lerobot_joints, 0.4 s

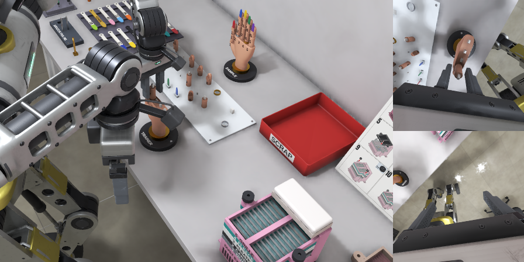R joints -6 122 36 121 -48 94 -135, 296 -274 1157, 0 0 -100, 0 -100 0, 110. L joints 110 44 -114 122 -83 75 18, 360 153 951, 0 0 -100, -83 -55 0, 32. Torso joints 409. Base. Camera 334 -767 1758, 11 68 -72, 99 -10 6
{"right_j1.pos": -6.1, "right_j2.pos": 122.4, "right_j3.pos": 36.5, "right_j4.pos": 121.1, "right_j5.pos": -47.8, "right_j6.pos": 94.4, "right_j7.pos": -134.6, "right_grip.pos": 100, "left_j1.pos": 110.1, "left_j2.pos": 44.0, "left_j3.pos": -113.6, "left_j4.pos": 122.3, "left_j5.pos": -82.6, "left_j6.pos": 74.6, "left_j7.pos": 18.0, "left_grip.pos": 29, "t1.pos": 409.2, "forward.pos": 0.0, "left.pos": 0.0, "turn_left.pos": 0.0}

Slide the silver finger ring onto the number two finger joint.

{"right_j1.pos": -6.3, "right_j2.pos": 122.5, "right_j3.pos": 36.5, "right_j4.pos": 121.0, "right_j5.pos": -47.8, "right_j6.pos": 94.4, "right_j7.pos": -134.6, "right_grip.pos": 100, "left_j1.pos": 113.5, "left_j2.pos": 43.3, "left_j3.pos": -109.2, "left_j4.pos": 116.2, "left_j5.pos": -75.8, "left_j6.pos": 80.3, "left_j7.pos": 12.0, "left_grip.pos": 29, "t1.pos": 409.1, "forward.pos": -0.1, "left.pos": -0.1, "turn_left.pos": 0.0}
